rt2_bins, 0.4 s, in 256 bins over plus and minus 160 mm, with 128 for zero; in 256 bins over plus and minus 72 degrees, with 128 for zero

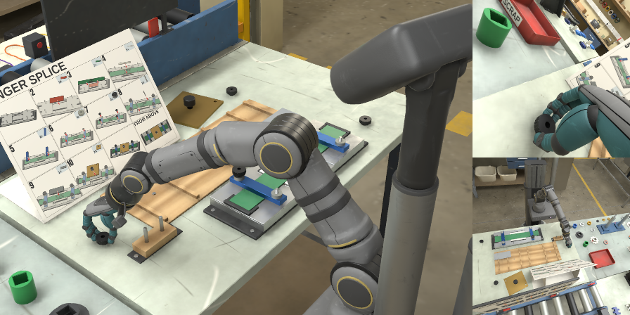R 592 144 11, 0 -1 -100, 96 26 0, 23, tips 13 22 104, 20 58 105, 5 57 105. Base. Camera -304 761 953, 53 -62 -58, -77 -64 -2

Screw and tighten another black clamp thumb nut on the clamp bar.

0 113 109 161 128 129 134 231 128 128 128 128 128 128 128 127 127 128 128 128
